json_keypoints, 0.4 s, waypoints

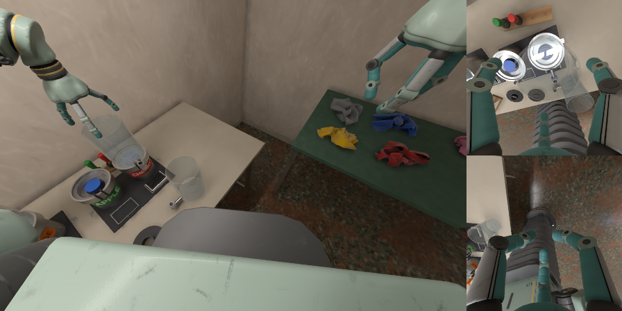R 383 -251 1353, 0 0 -100, -82 -58 0, 32, tips 0 -24 147, 21 12 146, -21 12 146. L 456 516 1170, -4 -1 -100, 94 -35 -3, 142, tips 0 80 146, 69 -40 147, -69 -39 147. Base. Camera 99 9 1528, 58 6 -81, 10 -100 0
{"right": {"points": [382.6, -250.8, 1472.8, 403.9, -235.7, 1352.8, 361.6, -265.8, 1352.7], "thumb": [0.0, -24.5, 146.7], "index": [20.5, 11.9, 146.4], "middle": [-20.6, 11.9, 146.3]}, "left": {"points": [460.3, 517.4, 1290.1, 531.8, 487.5, 1167.8, 380.0, 544.1, 1172.5], "thumb": [0.0, 80.0, 146.1], "index": [69.5, -40.2, 146.6], "middle": [-68.9, -39.4, 147.0]}, "base": [0.0, 0.0, 0.000]}

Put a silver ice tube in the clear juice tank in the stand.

{"right": {"points": [382.7, -250.9, 1472.8, 403.9, -235.7, 1352.8, 361.6, -265.7, 1352.8], "index": [20.8, 12.0, 146.5], "middle": [-20.0, 12.8, 145.8]}, "left": {"points": [453.6, 516.8, 1302.5, 523.5, 488.1, 1180.2, 374.8, 542.0, 1185.0], "thumb": [0.0, 75.0, 147.1], "index": [65.5, -38.2, 146.6], "middle": [-65.9, -38.4, 147.0]}}
